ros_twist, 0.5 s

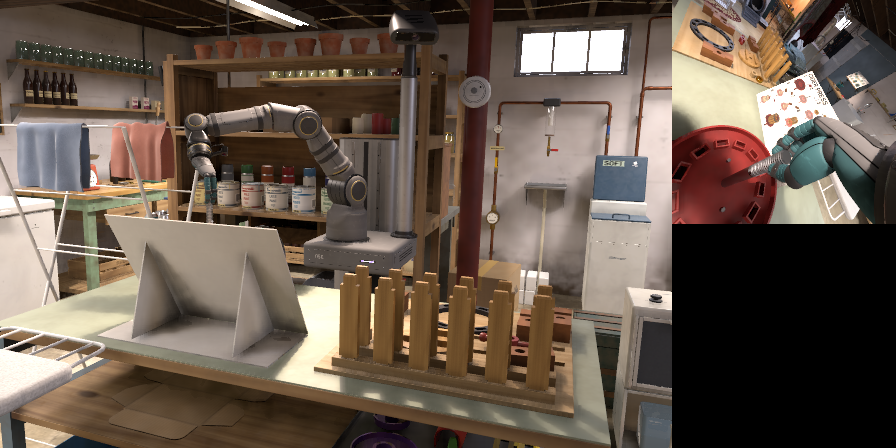R 468 -241 264, 0 0 -100, 73 69 0, 9, tips 13 28 104, 21 50 105, 5 50 105. Base. Camera 1756 636 461, -92 -36 -17, -37 93 1

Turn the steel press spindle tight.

twist: {linear: {x: -0.002, y: 0.003, z: -0.002}, angular: {x: 0.00, y: 0.01, z: -1.97}}
gripper: {position: 0.000}
thumb: {thumb_x: -0.001, thumb_y: -0.011, thumb_z: 0.006}
index: {index_x: 0.001, index_y: 0.006, index_z: 0.003}
middle: {middle_x: 0.001, middle_y: 0.006, middle_z: 0.004}
cmd_vel: {linear: {x: 0.000, y: 0.000}, angular: {z: 0.000}}
